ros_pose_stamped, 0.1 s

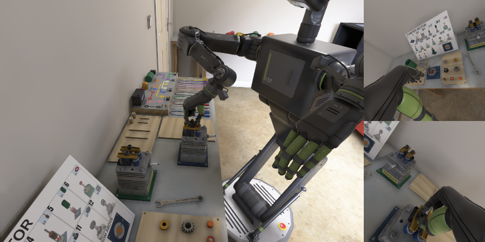R 440 -67 176, 2 0 -100, 91 -42 2, 2, tips 15 35 124, 16 59 126, 6 45 63, -10 43 56, -22 41 51. L 405 345 339, 0 0 -100, -100 0 0, 96, tips 15 12 123, 21 -106 124, 4 -106 125, -13 -107 122, -28 -104 102. Base. Camera 780 531 652, -36 -74 -56, -90 43 2
right_pose: {position: {x: 0.4402, y: -0.0670, z: 0.1763}, orientation: {x: 0.843, y: 0.537, z: 0.009, w: 0.004}}
right_gripper: {position: 0.0021}
right_thumb: {thumb_x: 0.0146, thumb_y: 0.0348, thumb_z: 0.1238}
right_index: {index_x: 0.0157, index_y: 0.0585, index_z: 0.1257}
right_middle: {middle_x: 0.0065, middle_y: 0.0453, middle_z: 0.0629}
right_ring: {ring_x: -0.0099, ring_y: 0.0432, ring_z: 0.0558}
right_little: {little_x: -0.0217, little_y: 0.0414, little_z: 0.0510}
left_pose: {position: {x: 0.4048, y: 0.3446, z: 0.3388}, orientation: {x: 0.708, y: -0.707, z: 0.000, w: 0.001}}
left_gripper: {position: 0.0960}
left_thumb: {thumb_x: 0.0150, thumb_y: 0.0120, thumb_z: 0.1231}
left_index: {index_x: 0.0211, index_y: -0.1057, index_z: 0.1242}
left_middle: {middle_x: 0.0040, middle_y: -0.1062, middle_z: 0.1253}
left_ring: {ring_x: -0.0126, ring_y: -0.1069, ring_z: 0.1215}
left_little: {little_x: -0.0282, little_y: -0.1044, little_z: 0.1022}
base: {forward: 0.0000, left: 0.0000, turn_left: 0.000}

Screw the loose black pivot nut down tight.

right_pose: {position: {x: 0.4394, y: -0.0651, z: 0.1773}, orientation: {x: 0.924, y: 0.383, z: 0.004, w: 0.008}}
right_gripper: {position: 0.0006}
right_thumb: {thumb_x: 0.0173, thumb_y: 0.0473, thumb_z: 0.1197}
right_index: {index_x: 0.0185, index_y: 0.0425, index_z: 0.1196}
right_middle: {middle_x: 0.0064, middle_y: 0.0455, middle_z: 0.0630}
right_ring: {ring_x: -0.0101, ring_y: 0.0435, ring_z: 0.0555}
right_little: {little_x: -0.0213, little_y: 0.0414, little_z: 0.0510}
left_pose: {position: {x: 0.4049, y: 0.3445, z: 0.3389}, orientation: {x: 0.707, y: -0.707, z: 0.000, w: 0.002}}
base: {forward: -0.0001, left: 0.0001, turn_left: 0.000}
